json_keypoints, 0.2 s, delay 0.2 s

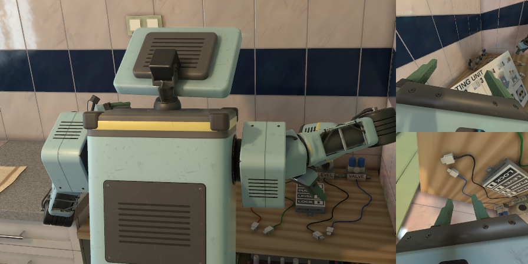R 353 -405 135, 21 -53 -82, 80 57 -17, 42. L 506 252 348, 56 -83 -7, -77 -49 -40, 110. Base. Camera -1038 -292 956, 90 18 -39, 17 -98 -6
{"right": {"points": [327.6, -341.3, 233.4, 327.6, -422.9, 140.1, 377.7, -387.3, 129.8]}, "left": {"points": [438.9, 351.4, 355.9, 455.6, 220.4, 321.5, 556.3, 284.0, 373.7]}, "base": [0.0, 0.0, 0.000]}

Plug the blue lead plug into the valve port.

{"right": {"points": [346.2, -355.4, 223.3, 330.2, -437.0, 131.4, 389.3, -418.0, 125.4]}, "left": {"points": [439.2, 351.5, 354.8, 455.8, 220.5, 320.4, 556.5, 284.1, 372.4]}, "base": [0.1, -0.1, 0.000]}
